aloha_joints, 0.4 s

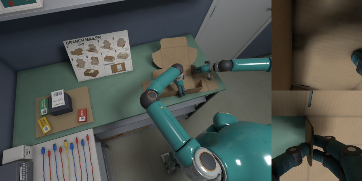R joints 85 60 -84 107 59 -52 -14, 558 -136 78, 54 21 -82, -10 98 19, 0, tips 0 -17 143, 12 -1 146, -12 -3 144. L joints 89 39 -85 82 106 -64 -124, 475 18 27, -10 -29 -95, 99 -1 -11, 104, tips 0 61 147, 12 -62 147, -12 -60 148. Torso joints 486. Base. Camera 93 478 959, 43 -15 -89, -30 -95 1
[1.555, 0.673, -1.492, 1.428, 1.844, -1.126, -2.160, 0.83, 0.000, 0.061, 0.147, 0.012, -0.062, 0.147, -0.012, -0.060, 0.148, 1.488, 1.051, -1.467, 1.865, 1.025, -0.904, -0.243, 0.00, 0.000, -0.017, 0.143, 0.012, -0.001, 0.146, -0.012, -0.003, 0.144, 0.486, 0.000, 0.000, 0.000]

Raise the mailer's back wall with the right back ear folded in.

[1.548, 0.658, -1.494, 1.395, 1.859, -1.145, -2.173, 0.86, 0.000, 0.064, 0.146, 0.012, -0.061, 0.148, -0.012, -0.062, 0.147, 1.517, 1.024, -1.469, 1.777, 1.165, -0.904, -0.346, 0.00, 0.000, -0.007, 0.139, 0.012, -0.011, 0.140, -0.012, -0.008, 0.142, 0.485, 0.000, 0.000, 0.000]
